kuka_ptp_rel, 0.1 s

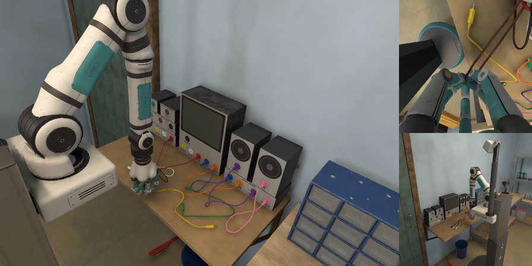R joints 0 35 147 2 -2 69, 322 -1 88, 0 0 -100, 32 -95 0, 3, tips 0 -10 144, 10 -4 143, 6 8 143, -5 7 143, -9 -3 143. Torso joints 894. Base. Camera -96 -623 853, 63 55 -55, 69 -72 7

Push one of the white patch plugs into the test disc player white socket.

PTP_REL {A1 0.58, A2 -0.02, A3 -0.07, A4 0.09, A5 0.09, A6 -0.67}
GRIP(0.0)
